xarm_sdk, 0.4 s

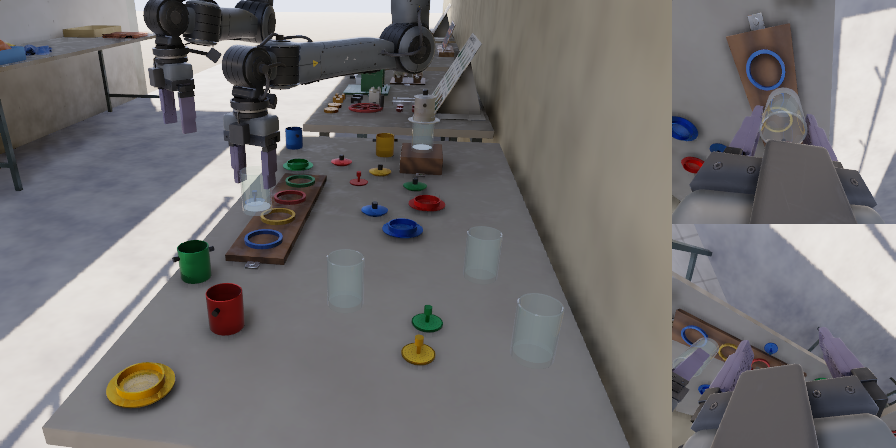R 463 6 194, 0 0 -100, 0 -100 0, 94. L 410 229 120, 0 0 -100, 42 -91 0, 58. Base. Camera 872 1121 469, -54 -74 -41, -81 59 0
right.set_servo_cartesian([463.1, 6.1, 194.0, -180.0, 0.0, 0.0])
right.set_gripper_position(850)
left.set_servo_cartesian([410.1, 228.9, 120.4, 179.9, 0.1, 24.8])
left.set_gripper_position(522)
base.move(0.0, 0.0, 0.0)

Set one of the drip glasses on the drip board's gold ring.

right.set_servo_cartesian([463.1, 6.1, 187.0, -180.0, 0.0, 0.0])
left.set_servo_cartesian([410.7, 229.7, 113.4, 180.0, 0.1, 24.8])
left.set_gripper_position(460)
base.move(-0.1, 0.1, 0.0)
